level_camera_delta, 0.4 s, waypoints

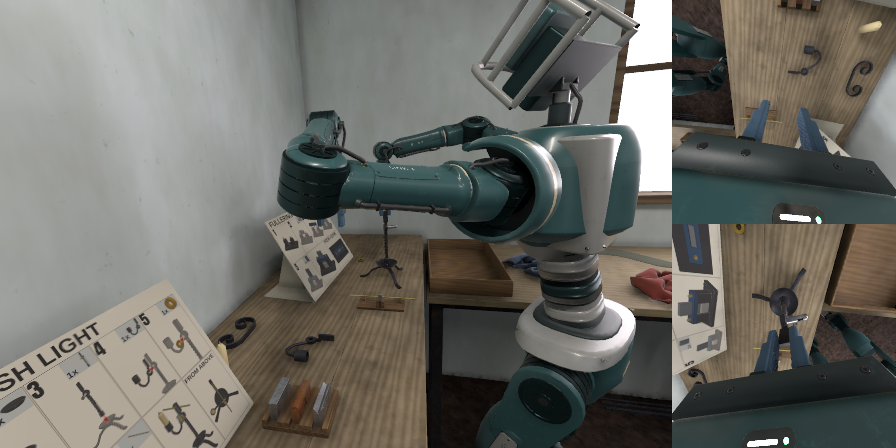R 155 249 1088, 0 100 0, 100 -1 8, 16. L -23 175 709, 0 100 0, -94 0 35, 40. Base. Camera 498, -2 25 97, 100 7 0

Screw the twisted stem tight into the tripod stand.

R500504500500520500485 L500500500 B500500500
